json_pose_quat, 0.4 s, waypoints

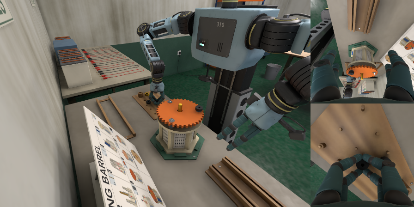R 285 -198 26, 1 0 -100, 81 -58 1, 0, tips 19 -7 129, 19 8 129, -19 6 129, -19 -5 129. L 319 330 215, 7 -42 -91, 98 17 0, 112, tips 19 66 131, 19 -66 131, -19 -66 131, -19 66 131. Base. Camera 704 511 538, -42 -73 -54, -86 50 -1
{"right": {"position": [0.285, -0.198, 0.026], "rotation": [0.001, 0.889, 0.459, 0.003], "gripper": 0.000, "thumb": [0.019, -0.007, 0.129], "index": [0.019, 0.008, 0.129], "middle": [-0.019, 0.006, 0.129], "ring": [-0.019, -0.005, 0.129]}, "left": {"position": [0.319, 0.330, 0.215], "rotation": [0.166, 0.627, 0.748, -0.139], "gripper": 0.112, "thumb": [0.019, 0.066, 0.131], "index": [0.019, -0.066, 0.131], "middle": [-0.019, -0.066, 0.131], "ring": [-0.019, 0.066, 0.131]}, "base": [0.000, 0.000, 0.000]}

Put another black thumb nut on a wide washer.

{"right": {"position": [0.292, -0.180, 0.094], "rotation": [0.001, 0.855, 0.518, 0.003], "thumb": [0.019, -0.002, 0.128], "index": [0.019, -0.001, 0.126], "middle": [-0.019, -0.002, 0.126], "ring": [-0.019, 0.003, 0.126]}}
